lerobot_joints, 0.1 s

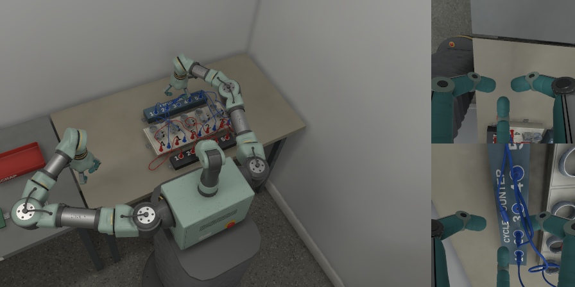R joints 98 20 -110 48 -103 88 35, 696 -224 115, 16 0 -99, -81 58 -13, 50, tips 0 -33 134, 28 17 134, -29 17 134. L joints 96 66 -81 122 -125 127 47, 393 329 186, 0 0 -100, 81 58 0, 24, tips 0 20 133, 17 -10 132, -17 -10 133. Torso joints 367. Base. Camera -447 385 1540, 45 -36 -81, -49 -86 11
{"right_j1.pos": 97.8, "right_j2.pos": 20.2, "right_j3.pos": -109.8, "right_j4.pos": 47.6, "right_j5.pos": -102.8, "right_j6.pos": 88.3, "right_j7.pos": 35.2, "right_grip.pos": 35, "right_thumb_x.pos": 0.0, "right_thumb_y.pos": -32.9, "right_thumb_z.pos": 133.8, "right_index_x.pos": 28.4, "right_index_y.pos": 16.7, "right_index_z.pos": 133.9, "right_middle_x.pos": -28.8, "right_middle_y.pos": 16.7, "right_middle_z.pos": 134.2, "left_j1.pos": 96.5, "left_j2.pos": 66.0, "left_j3.pos": -80.9, "left_j4.pos": 121.6, "left_j5.pos": -125.0, "left_j6.pos": 126.9, "left_j7.pos": 47.3, "left_grip.pos": 17, "left_thumb_x.pos": 0.0, "left_thumb_y.pos": 20.1, "left_thumb_z.pos": 132.9, "left_index_x.pos": 16.9, "left_index_y.pos": -9.9, "left_index_z.pos": 132.4, "left_middle_x.pos": -17.5, "left_middle_y.pos": -9.9, "left_middle_z.pos": 133.0, "t1.pos": 366.7, "forward.pos": 0.0, "left.pos": 0.0, "turn_left.pos": 0.0}

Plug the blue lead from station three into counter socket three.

{"right_j1.pos": 99.7, "right_j2.pos": 24.9, "right_j3.pos": -110.1, "right_j4.pos": 60.2, "right_j5.pos": -104.8, "right_j6.pos": 86.9, "right_j7.pos": 42.8, "right_grip.pos": 35, "right_thumb_x.pos": 0.0, "right_thumb_y.pos": -32.5, "right_thumb_z.pos": 134.0, "right_index_x.pos": 27.2, "right_index_y.pos": 16.7, "right_index_z.pos": 133.3, "right_middle_x.pos": -28.4, "right_middle_y.pos": 16.5, "right_middle_z.pos": 134.0, "left_j1.pos": 96.5, "left_j2.pos": 66.0, "left_j3.pos": -80.9, "left_j4.pos": 121.7, "left_j5.pos": -125.0, "left_j6.pos": 126.9, "left_j7.pos": 47.3, "left_grip.pos": 17, "left_thumb_x.pos": 0.0, "left_thumb_y.pos": 20.3, "left_thumb_z.pos": 133.0, "left_index_x.pos": 16.9, "left_index_y.pos": -10.3, "left_index_z.pos": 133.1, "left_middle_x.pos": -17.7, "left_middle_y.pos": -10.0, "left_middle_z.pos": 133.1, "t1.pos": 366.7, "forward.pos": 0.1, "left.pos": 0.1, "turn_left.pos": 0.0}
